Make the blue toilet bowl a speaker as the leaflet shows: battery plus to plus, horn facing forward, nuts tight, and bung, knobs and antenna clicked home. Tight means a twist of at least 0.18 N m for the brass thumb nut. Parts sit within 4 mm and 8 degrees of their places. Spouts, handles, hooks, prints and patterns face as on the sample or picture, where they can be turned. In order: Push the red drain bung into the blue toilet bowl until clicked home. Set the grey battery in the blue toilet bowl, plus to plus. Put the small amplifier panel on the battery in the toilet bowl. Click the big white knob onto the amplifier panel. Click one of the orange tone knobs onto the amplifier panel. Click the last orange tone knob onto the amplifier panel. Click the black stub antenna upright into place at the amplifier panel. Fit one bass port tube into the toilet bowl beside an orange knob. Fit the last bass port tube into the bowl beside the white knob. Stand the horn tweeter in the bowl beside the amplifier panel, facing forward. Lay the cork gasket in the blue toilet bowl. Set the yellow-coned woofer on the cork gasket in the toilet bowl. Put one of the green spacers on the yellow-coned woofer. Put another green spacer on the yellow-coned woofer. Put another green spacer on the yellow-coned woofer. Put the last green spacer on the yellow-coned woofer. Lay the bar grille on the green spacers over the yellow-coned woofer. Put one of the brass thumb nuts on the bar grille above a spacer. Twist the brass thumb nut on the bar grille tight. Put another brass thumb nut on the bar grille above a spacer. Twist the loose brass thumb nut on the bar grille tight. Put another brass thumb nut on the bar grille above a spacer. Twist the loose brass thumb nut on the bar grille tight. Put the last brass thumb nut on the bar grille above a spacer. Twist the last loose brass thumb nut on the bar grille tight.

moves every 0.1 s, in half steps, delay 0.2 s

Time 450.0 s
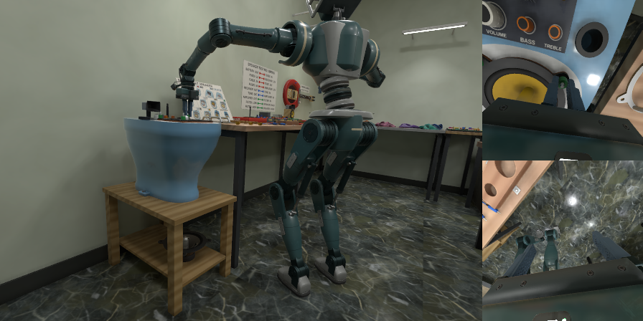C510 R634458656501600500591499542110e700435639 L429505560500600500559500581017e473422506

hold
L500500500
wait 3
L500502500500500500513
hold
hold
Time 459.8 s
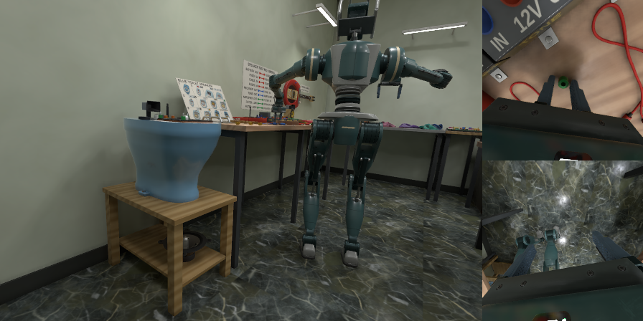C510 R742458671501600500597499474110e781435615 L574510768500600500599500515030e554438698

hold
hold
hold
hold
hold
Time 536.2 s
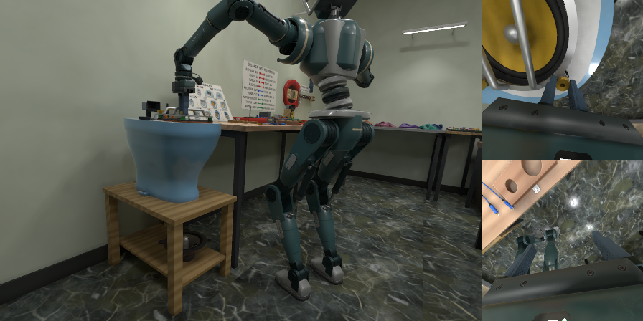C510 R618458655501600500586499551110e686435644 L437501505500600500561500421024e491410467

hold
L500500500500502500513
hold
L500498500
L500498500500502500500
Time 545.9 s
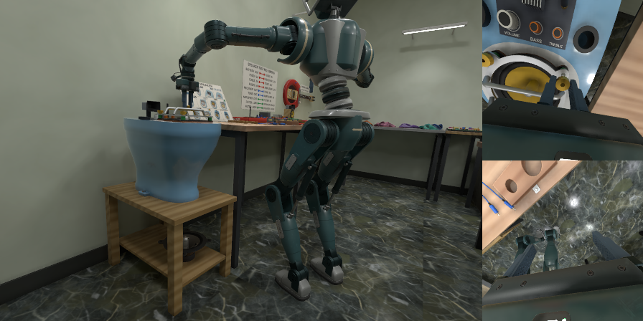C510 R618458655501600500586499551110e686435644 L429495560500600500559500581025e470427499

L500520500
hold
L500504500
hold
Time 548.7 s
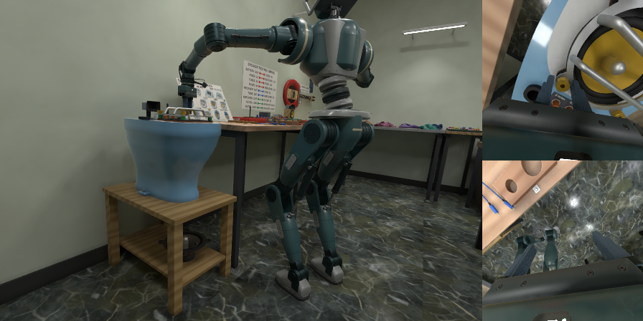C510 R618458655501600500586499551110e686435644 L429501560500600500493500400033e469428500

L500500500500388500500
L500500500500388500500
L500500500500388500500
L500500500500390500500
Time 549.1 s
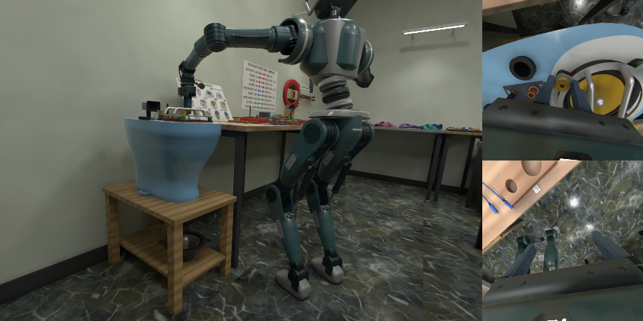C510 R618458655501600500586499551110e686435644 L429501560500600501576500435033e470428499

L500500500500390500500
L500500500498388500500e498496504
L500500500498388500500
L500500500500388500500
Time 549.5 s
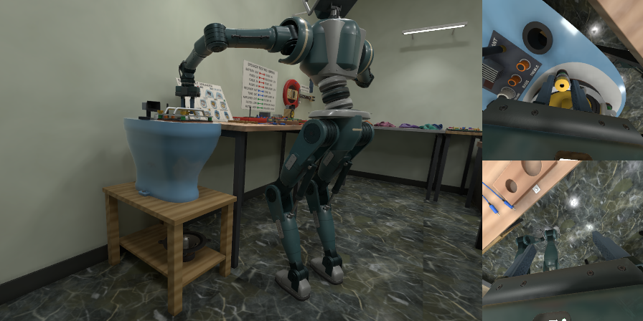C510 R618458655501600500586499551110e686435644 L430501560500600500600500502033e470428499

L500500498500390500500
L500500500500388500500
L500500500500388500500
L500500500500388500500
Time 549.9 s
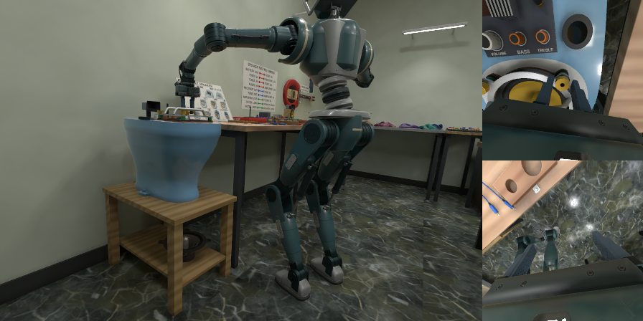C510 R618458655501600500586499551110e686435644 L429501560500600500566500575033e470428499

L500500500500388500500
L500500500500388500500
L500500500500390500500
L500500500500390500500e498494502
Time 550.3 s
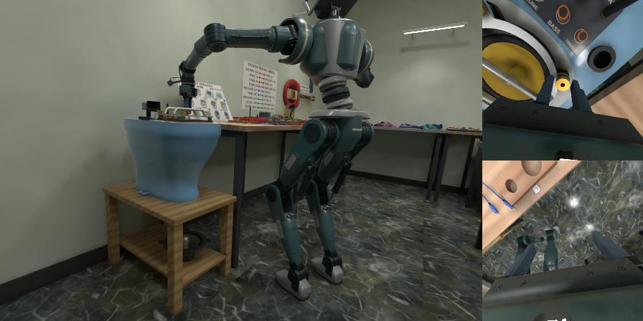C510 R618458655501600500586499551110e686435644 L429501560500600500489500599033e470429499

L500500500500388500500
L500498500500388500500
L500500500500388500500
L500500500500388500500
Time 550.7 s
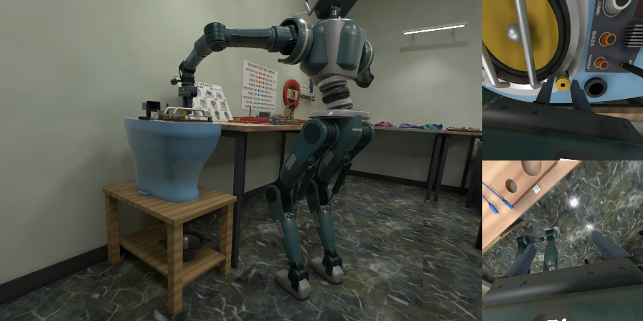C510 R618458655501600500586499551110e686435644 L429500560500600500420500559033e470428499

L500500500500396500500
L500500500500436500500
L500500500500484500467
L500500500500542500500
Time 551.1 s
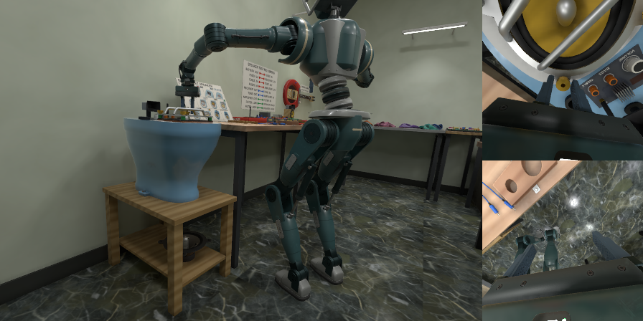C510 R618458655501600500586499551110e686435644 L429500560500600500400500495033e470428499

L500500500500588500500
L502500500500608500500
L502500500500612500500
L502500500500612500500
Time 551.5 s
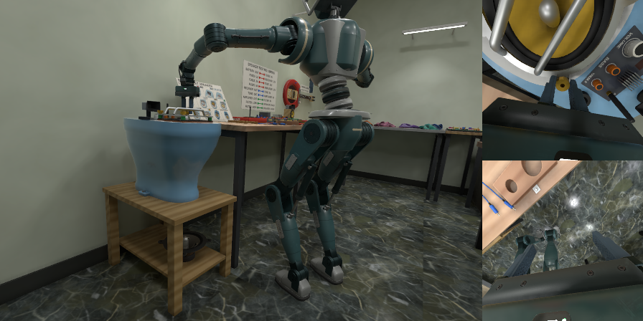C510 R618458655501600500586499551110e686435644 L429500560500600500411499545025e470428499

L502500500500612500500e498494502
L502500500500612500500
L502500500500612500500
L502500500500612500500
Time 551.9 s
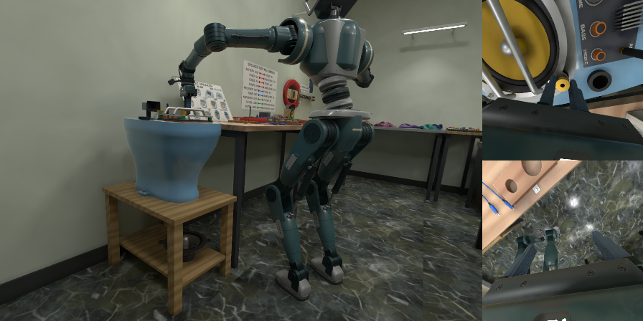C510 R618458655501600500586499551110e686435644 L429501560500600500472500596025e469428500

L502500500500612500500
L502500500500612500500
L502500500500612500500
L502500500500612500500
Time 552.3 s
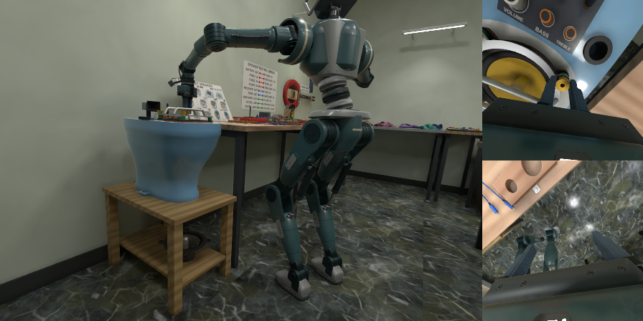C510 R618458655501600500586499551110e686435644 L429501560500600500553500585025e469428500

L502500500500612498500
L502500500500612498500
L502500498500612500500
L502500498500612500500
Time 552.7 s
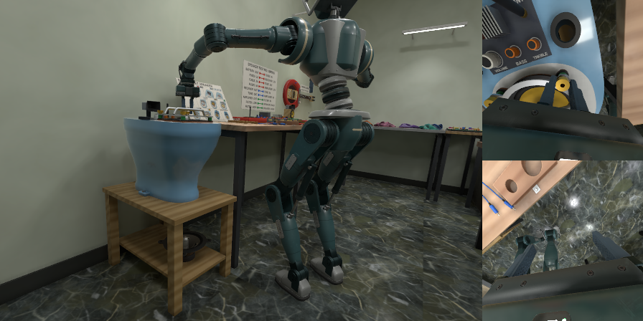C510 R618458655501600500586499551110e686435644 L429501560500600500598500519025e470429500

L502500498500612498500e500492498
L502500500500612498500
L502500500500610498500
L500500500500610498500
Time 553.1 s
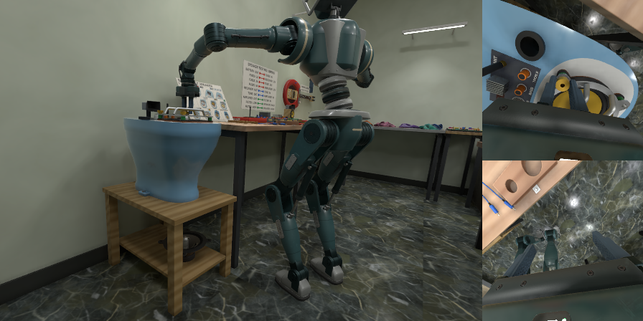C510 R618458655501600500586499551110e686435644 L429501560499600500580501440025e469428500

L500500500500612500500
L500500500500612500500
L500500500500612500500
L500500500500612500500
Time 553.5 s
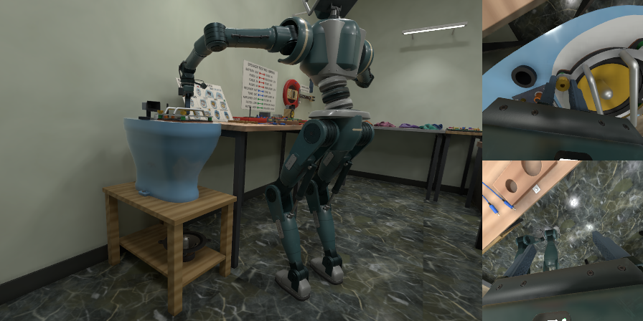C510 R618458655501600500586499551110e686435644 L429501560500600500511500401025e470428500

L500500500500604500500
L500500500500566500500
hold
L500500500500504500500
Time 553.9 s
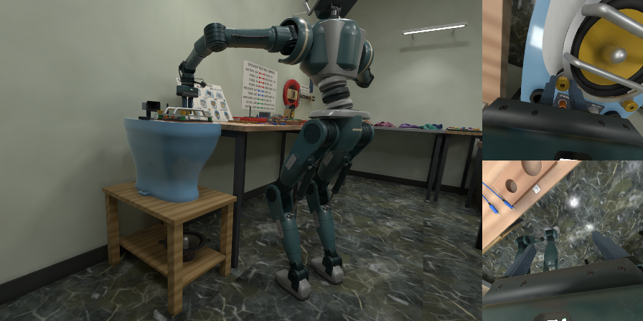C510 R618458655501600500586499551110e686435644 L429501560500600500445500417025e470428499

hold
L500500500500492500510
L500500500500454500508
L500500500500412500500
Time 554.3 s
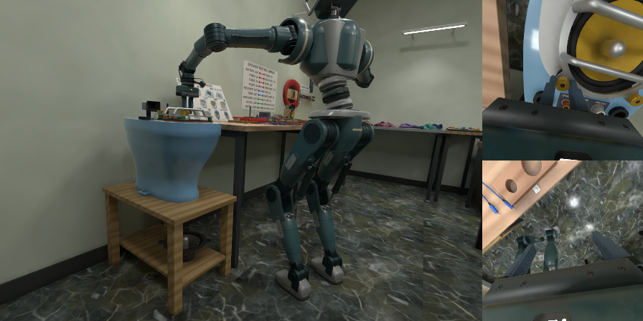C510 R618458655501600500586499551110e686435644 L429501560500600500445500417031e470428499

L500500500500394500500
L500500500500390500500e498494502
L500500500500388500500
L500500500500388500500
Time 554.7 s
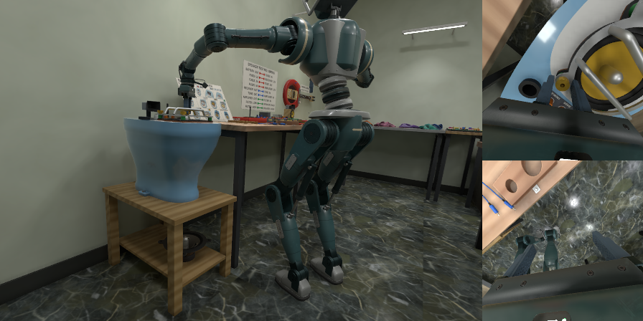C510 R618458655501600500586499551110e686435644 L429501560500600500514500401033e469428500

L500502498500388498500
L500500500500388500500
L500500500498390500500
L500500500498390500500
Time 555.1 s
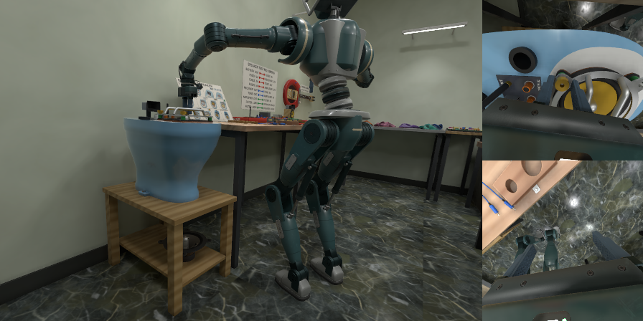C510 R618458655501600500586499551110e686435644 L429501560500600501588501452033e470428499

L500500500500388500500
L500500500500388500500
L500500500500388500500
L500500500500388500500
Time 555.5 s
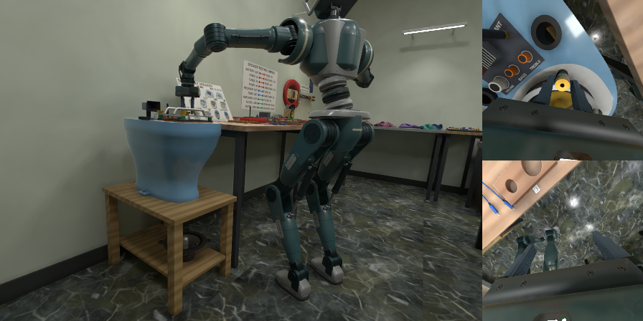C510 R618458655501600500586499551110e686435644 L429501560500600500598500522033e470428499

L502500500500390500500e498494502
L500500500500390500500
L500500500500388500500
L500500500500388500500
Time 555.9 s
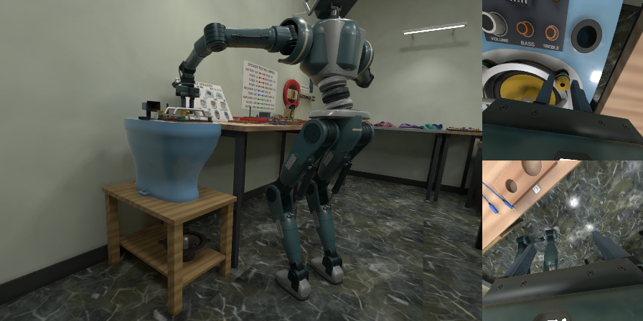C510 R618458655501600500586499551110e686435644 L429501560500600500541500591033e469428500

L500500500500388500500
L500500500500390500500
L500500500500390500500
L500500500500388500500
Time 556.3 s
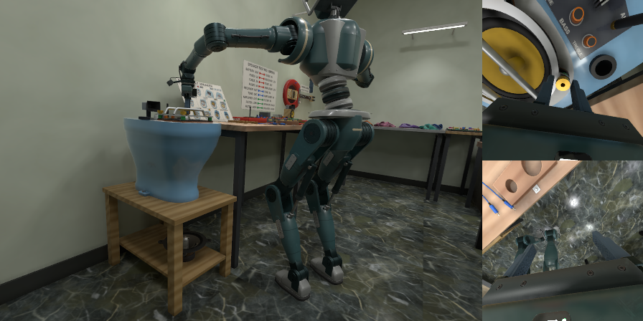C510 R618458655501600500586499551110e686435644 L429501560500600500470500595033e470428499

L500500500500388500500
L500500500500388500500
L500500500500388500500
L500500500500396500500e498494502
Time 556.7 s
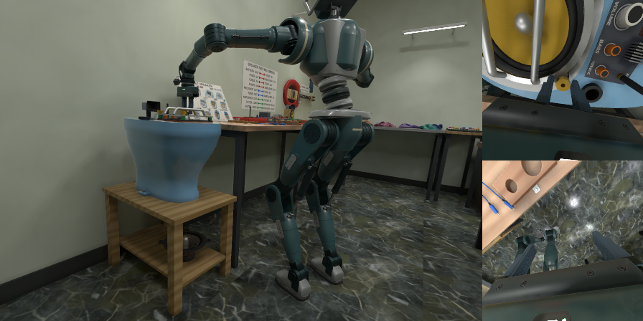C510 R618458655501600500586499551110e686435644 L429501560500600500409500542033e470429499

L500500500500434500500
L500498500500484500467
L500500500500542500500
L500500500500588500500
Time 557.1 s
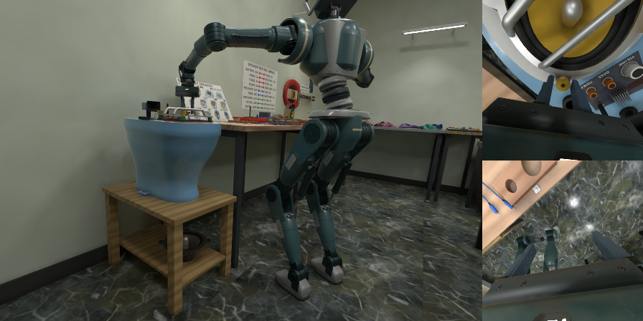C510 R618458655501600500586499551110e686435644 L430501560500600500400500495028e469428500

L502500500500608500500
L502500500500612500500
L502500500500614500500
L502500500500614500500
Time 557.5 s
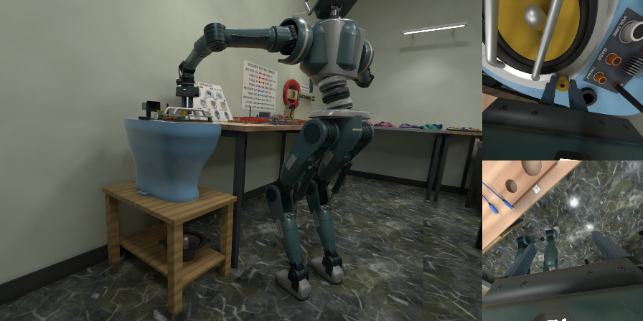C510 R618458655501600500586499551110e686435644 L429501560500600500422500562023e469428500

L502500500500612500500
L502500500500612500500
L502500500500612498500
L502500500500612498500
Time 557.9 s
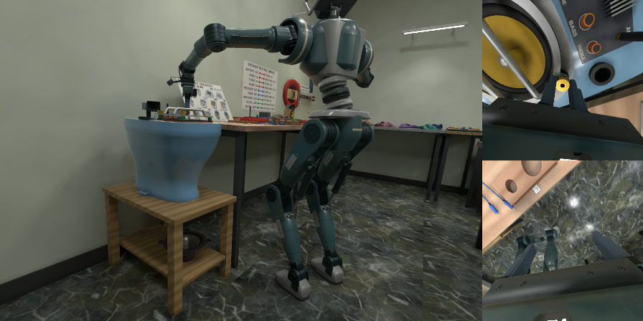C510 R618458655501600500586499551110e686435644 L429501560499600500493500600023e470429500

L502500500500612498500
L502500500500612498500e500490498
L502500500500612498500
L502500498500612498500
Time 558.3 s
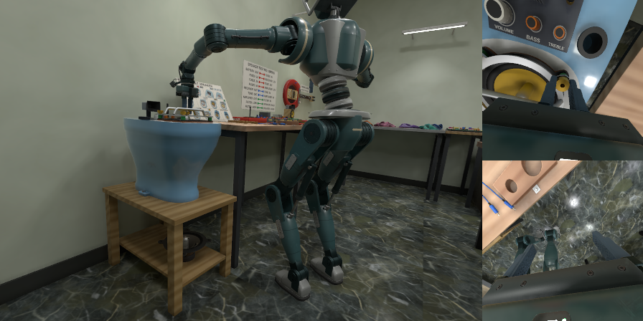C510 R618458655501600500586499551110e686435644 L429501560499600500569500572023e469428500

L502500498500612498500
L502500498500610498500
L502500498500610498500
L502500498500612498500
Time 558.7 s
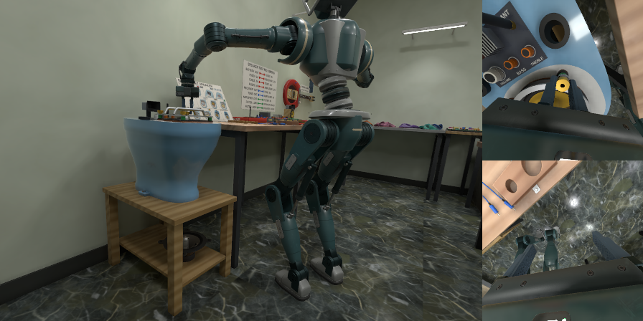C510 R618458655501600500586499551110e686435644 L429501560499600500600501497023e469428500

L502500498500612498500
L500500498500612498500
L500500498500612500500
L500500498500610500500
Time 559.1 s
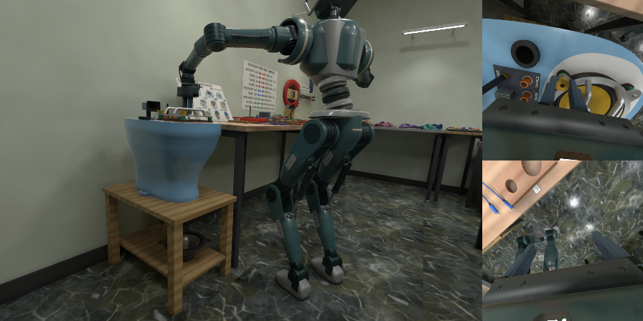C510 R618458655501600500586499551110e686435644 L429501560500600500565501424023e470428500

L500500500500612500500
L500500500500612500500
L500500500500612500500
L500500500500604500500
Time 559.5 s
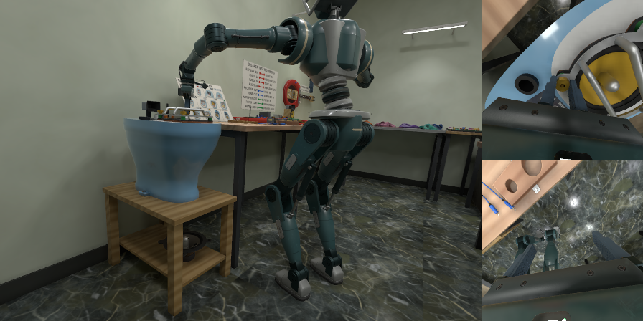C510 R618458655501600500586499551110e686435644 L429501560500600500489500401023e470429499

L500500500500566500500e498492502
L500500500500524500500
hold
hold
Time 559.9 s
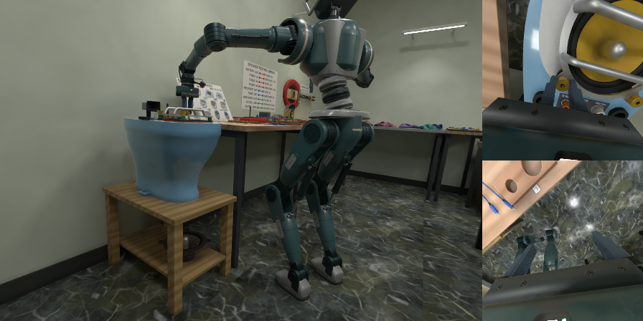C510 R618458655501600500586499551110e686435644 L429501560500600500442500418023e469428500

L500500500500454500510
L500500500500408500500
L500500500500392500500
L500500500500390500500
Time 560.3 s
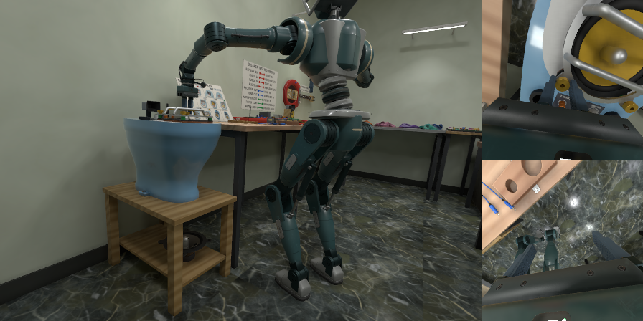C510 R618458655501600500586499551110e686435644 L429501560500600500472500404033e469428500

L500500500500390500500
L500500500500390500500
L500500500500390500500
L500500500500390498500
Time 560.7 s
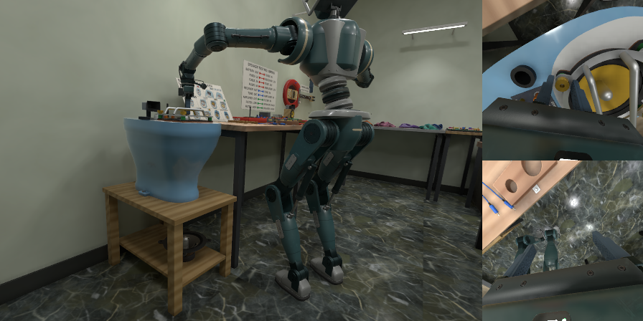C510 R618458655501600500586499551110e686435644 L429501560500600501550501414033e470428499

L500500500500390498500
L500500500498390500500
L500500500498390500500
L500500500500390500500
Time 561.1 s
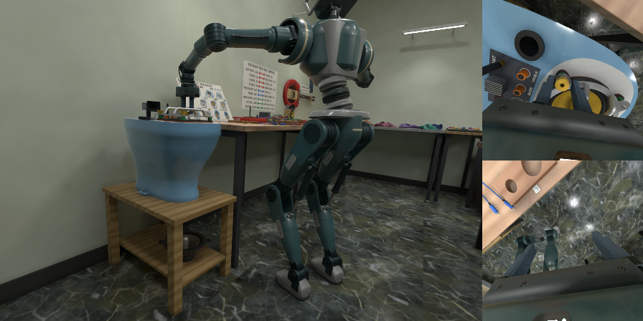C510 R618458655501600500586499551110e686435644 L429501560500600500598500478033e470429499

L500500500500390500500e500492498
L500500500500392500500
L500500502500390500500
L500502500500390500500
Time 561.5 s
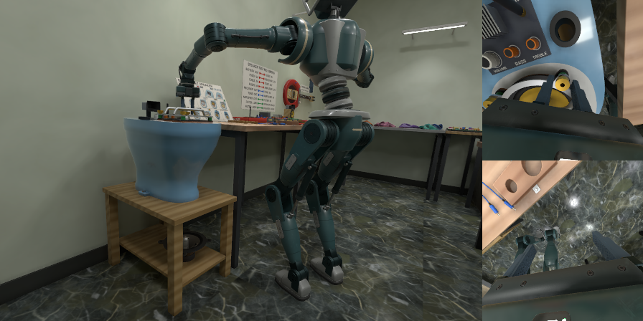C510 R618458655501600500586499551110e686435644 L429501560500600501583500556033e469428500

L500500500500390500500
L500498500500398500500
L500500500500436500500
L500500500500482500467
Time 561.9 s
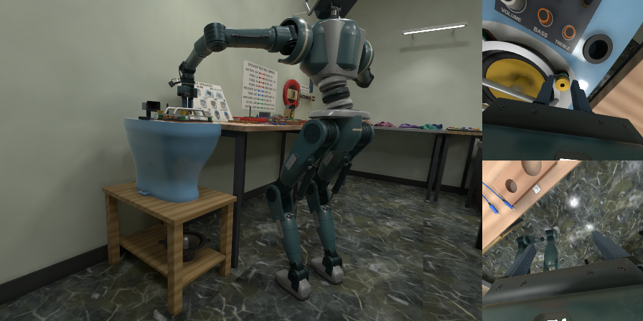C510 R618458655501600500586499551110e686435644 L429501560500600500518500598033e470428500

L500500500500540500500
L500500500500584500500
L500500500500602500500
L500500500500606500500
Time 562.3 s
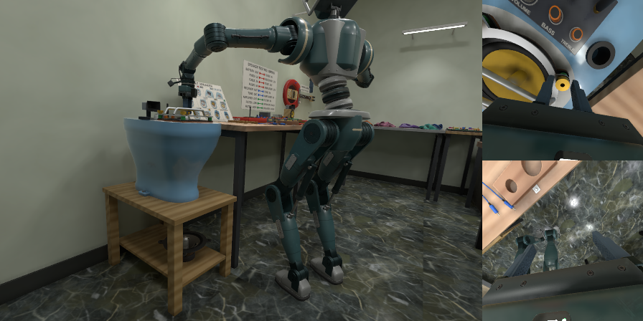C510 R618458655501600500586499551110e686435644 L429501560500600500538500592033e470428499

L500500500500608500500
L502500500500606500500
L502500500500606500500
L502500500500606500500e498494502
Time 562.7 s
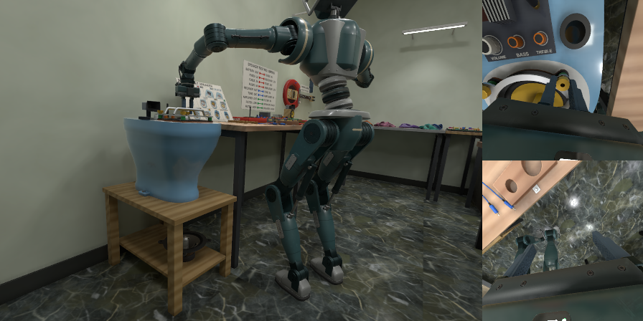C510 R618458655501600500586499551110e686435644 L429501560499600500592500538023e470429499

L502500500500606500500
L502500500500604500500
L502500500500594500500
L502500500500584500500
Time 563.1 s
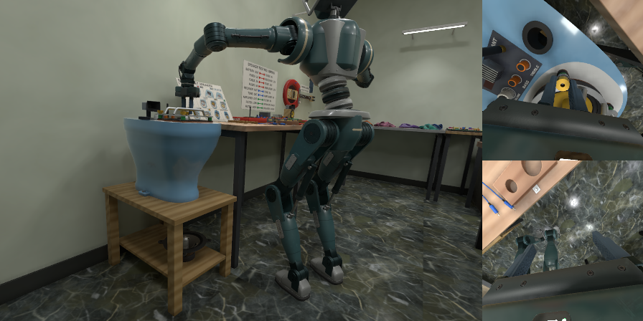C510 R618458655501600500586499551110e686435644 L429501560500600500592500462023e469428500

L502500500500578500500
L502500500500576500500
L502500500500576500500
L502500500500576500500
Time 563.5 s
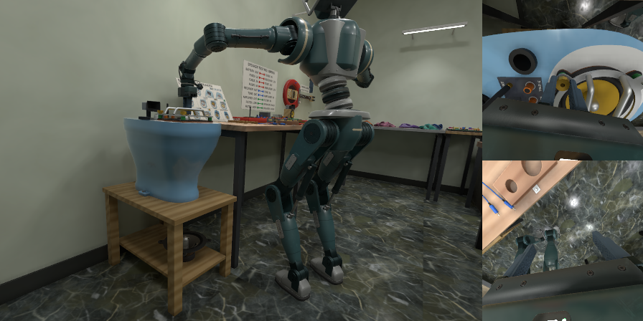C510 R618458655501600500586499551110e686435644 L429501560500600500555500416023e469428500

L502500500500576500500
L502500500500574500500
L500500500500490500500
hold
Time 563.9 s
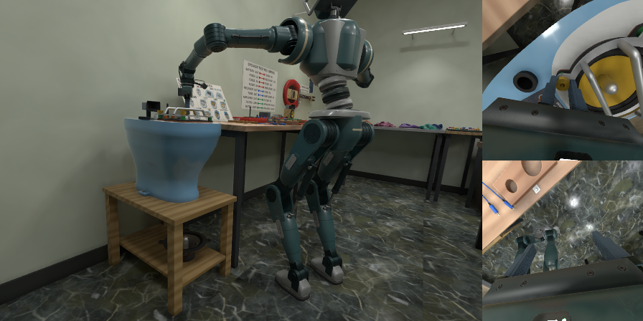C510 R618458655501600500586499551110e686435644 L429501560500600500504500400023e469428500

hold
hold
hold
L500500500500516500500
L500500500500530500500
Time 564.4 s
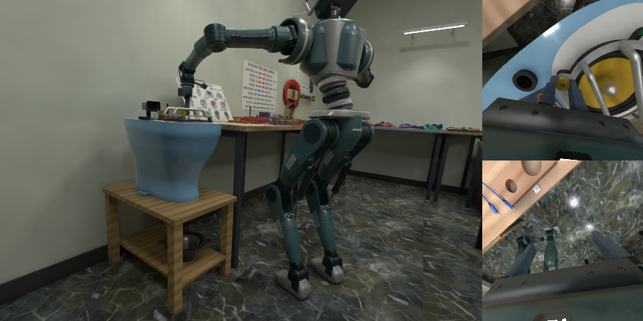C510 R618458655501600500586499551110e686435644 L429501560500600500520500402023e470429500

L500500500500524500500
hold
hold
L500500500500504500513
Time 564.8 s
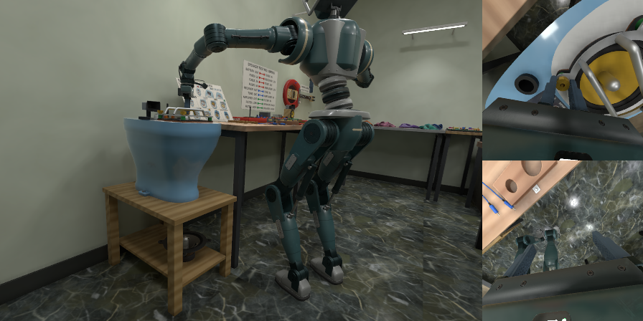C510 R618458655501600500586499551110e686435644 L429501560500600500507500400023e470429500

hold
hold
hold
L500498500
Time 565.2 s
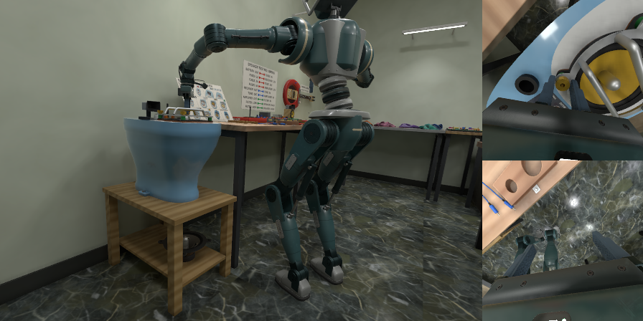C510 R618458655501600500586499551110e686435644 L429501560500600500506500400036e470429500

hold
hold
hold
L500484500
L500468500
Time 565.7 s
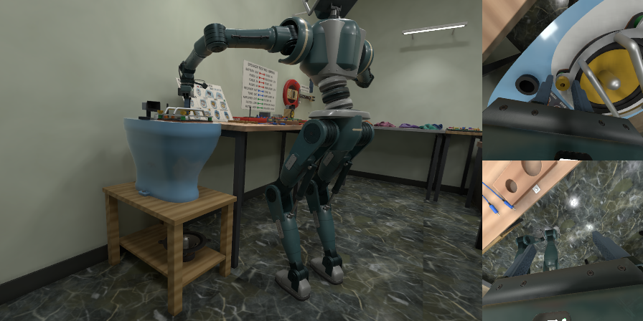C510 R618458655501600500586499551110e686435644 L429501560500600500506500400036e470429500

L500452500
L500448502500498500507
L501458512500490500500
L502472524500480500500
